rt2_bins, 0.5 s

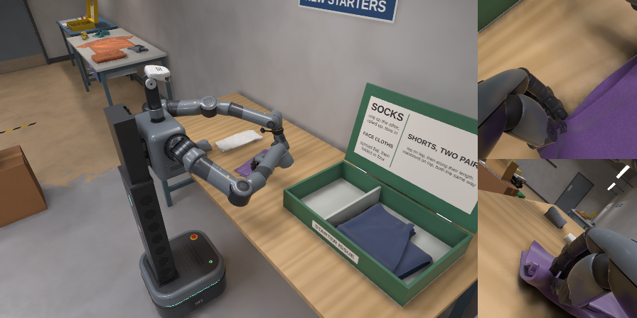R 458 -179 34, -10 39 -92, -21 89 40, 1, tips 15 43 121, 25 61 125, 6 60 125, -13 54 121. L 623 -130 37, -9 38 -92, -23 89 39, 0, tips 17 -42 122, 25 -58 125, 6 -57 125, -13 -51 121. Base. Camera -310 -1376 1076, 40 72 -56, 85 -52 -6

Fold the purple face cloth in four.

0 129 122 126 130 129 128 255 128 128 128 128 128 128 128 128 128 128 128 128 126 124 124 131 130 128 255 128 128 128 128 128 128 128 128 128 128 128 128 128 128 128
